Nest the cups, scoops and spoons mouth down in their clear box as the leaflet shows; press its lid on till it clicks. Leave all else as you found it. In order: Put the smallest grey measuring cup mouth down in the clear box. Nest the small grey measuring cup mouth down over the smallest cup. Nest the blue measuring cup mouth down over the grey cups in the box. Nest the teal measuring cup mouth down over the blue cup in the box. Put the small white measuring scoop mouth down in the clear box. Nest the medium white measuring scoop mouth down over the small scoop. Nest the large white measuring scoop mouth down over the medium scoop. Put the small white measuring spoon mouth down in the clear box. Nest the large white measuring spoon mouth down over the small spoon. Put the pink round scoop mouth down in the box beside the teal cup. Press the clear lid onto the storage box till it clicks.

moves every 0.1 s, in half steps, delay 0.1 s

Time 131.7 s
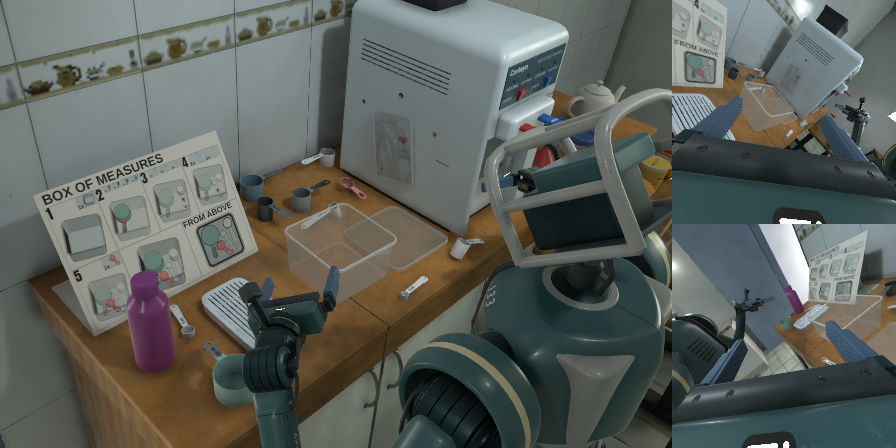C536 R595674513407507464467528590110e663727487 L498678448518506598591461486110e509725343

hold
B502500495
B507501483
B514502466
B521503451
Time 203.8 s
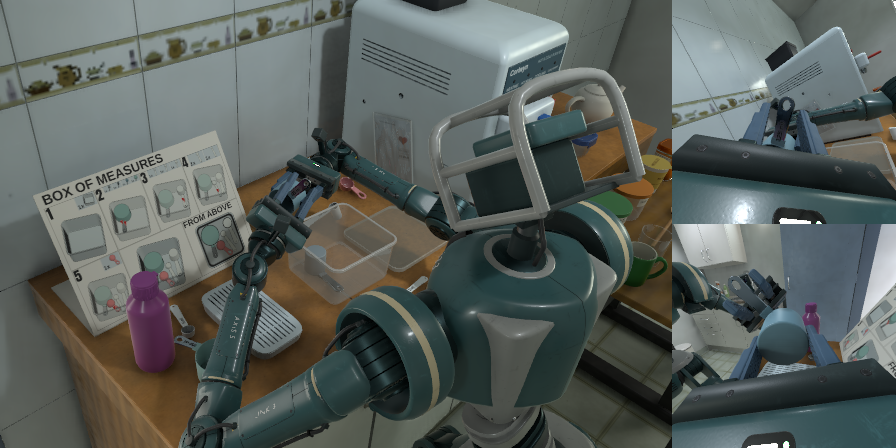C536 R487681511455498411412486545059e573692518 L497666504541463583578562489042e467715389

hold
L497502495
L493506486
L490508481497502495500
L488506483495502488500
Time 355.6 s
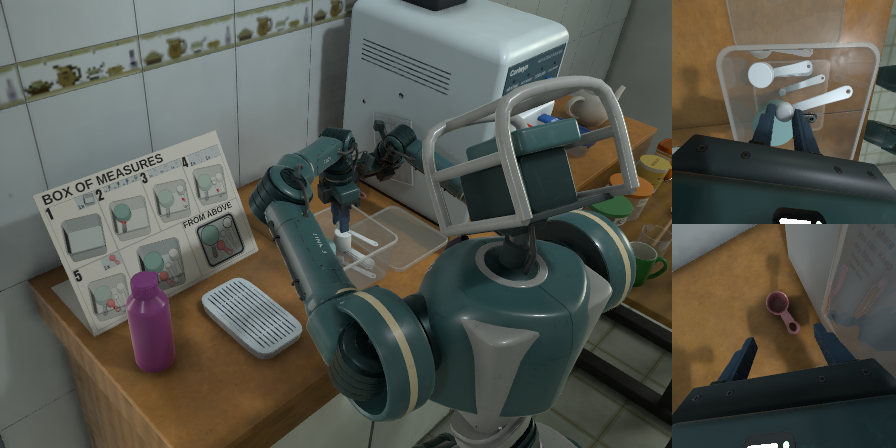C536 R532722599469582548584500554080e606694526 L519717532509600501543497410025e489649462

L500560500
L500554500
L500542500
L500532500
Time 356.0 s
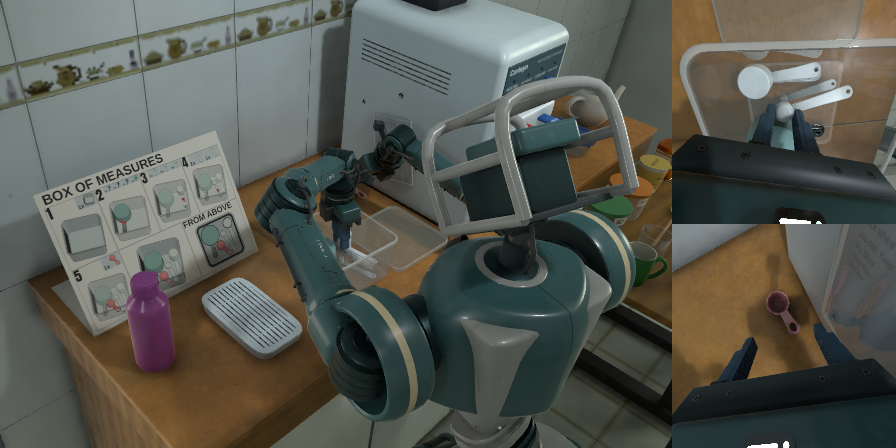C536 R532722599469582548584500554080e606694526 L519728533508600501543498410025e489654463

L498524500
L500516500
L500508500
hold
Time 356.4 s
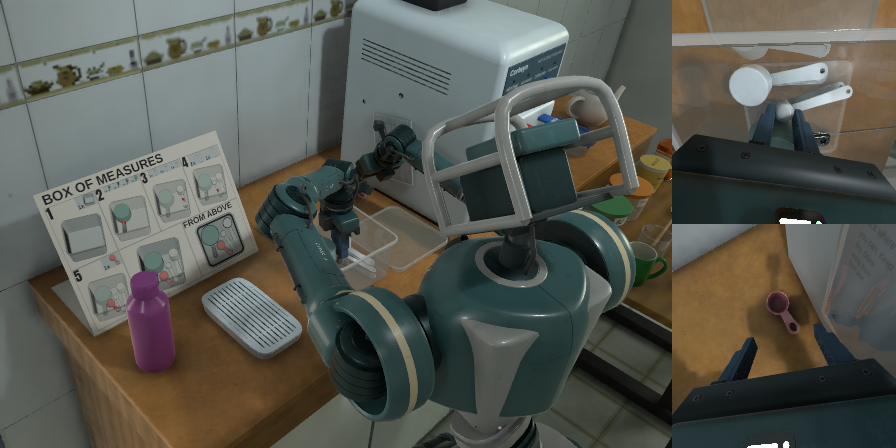C536 R532722599469582548584500554080e606694526 L520734533508600502543498410025e489657464

hold
hold
L500500500
hold
L498502500
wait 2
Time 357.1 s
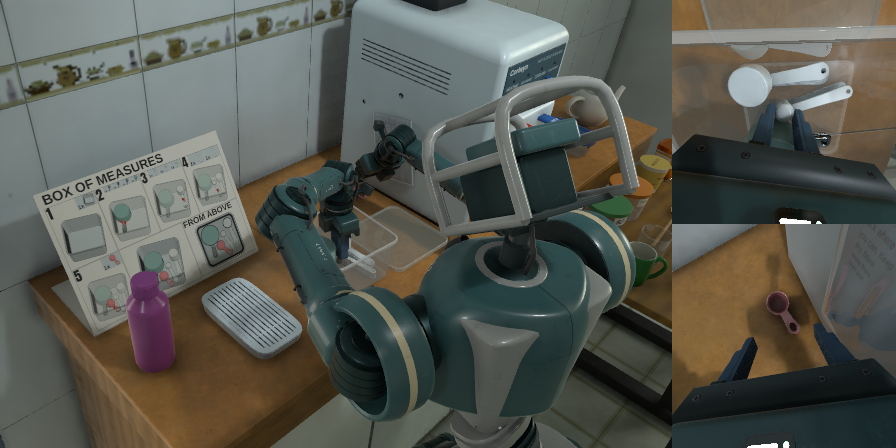C536 R532722599469582548584500554080e606694526 L519734533508600502543498410025e489658464

hold
L500504500
L500510500
L500514500
L500518500
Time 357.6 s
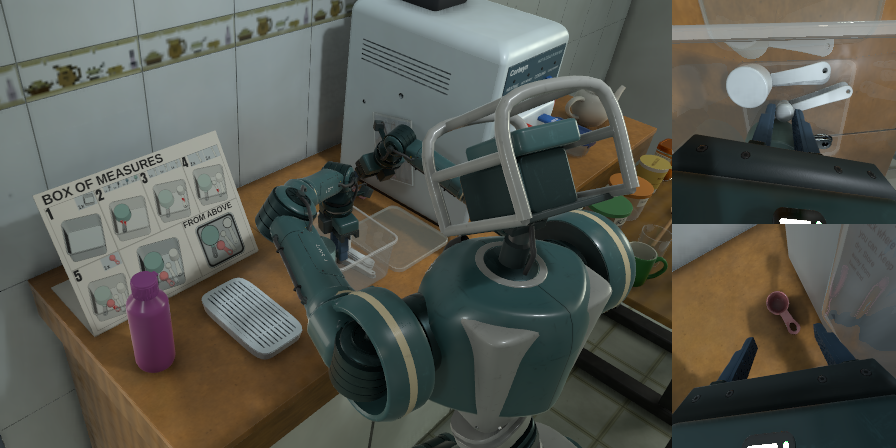C536 R532722599469582548584500554080e606694526 L519736533508600502543498410025e489659464

L500516500
L500514500
L500512500
L500510500
